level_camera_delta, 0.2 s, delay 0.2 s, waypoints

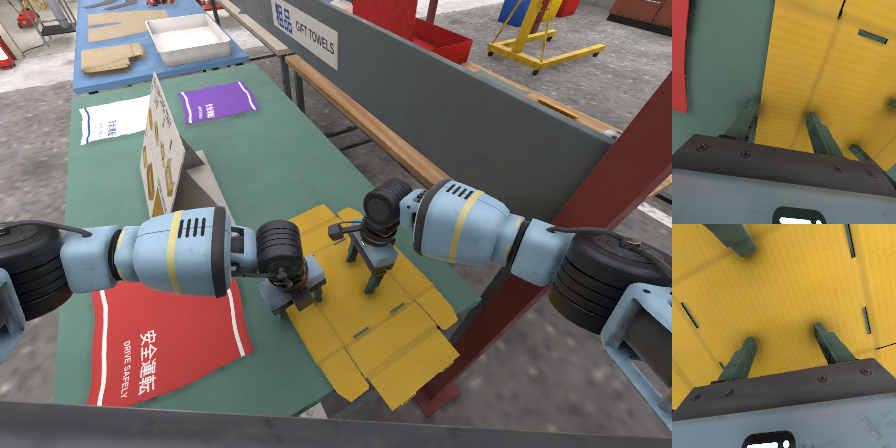R 54 579 371, -19 98 -8, -40 0 92, 80. L -70 579 290, 8 100 5, 83 -9 55, 66. Base. Camera 1395, 0 75 67, 100 0 0

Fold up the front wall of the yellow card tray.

R500508499500500501499 L499483500516500476499 B500500500
